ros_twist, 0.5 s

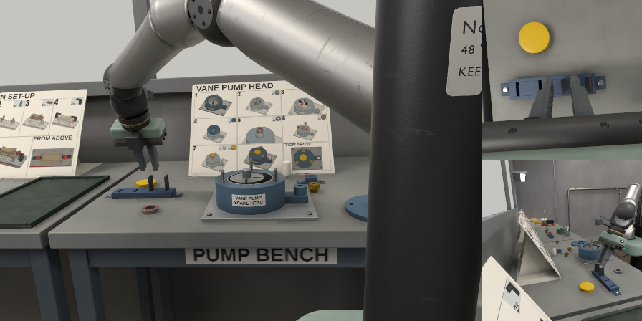R 571 521 81, 44 0 -90, 0 -100 0, 21. Camera -237 225 272, 97 9 -22, 8 -100 -4

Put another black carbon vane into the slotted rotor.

twist: {linear: {x: -0.001, y: -0.001, z: -0.033}, angular: {x: 0.00, y: 0.00, z: 0.00}}
gripper: {position: 0.021}
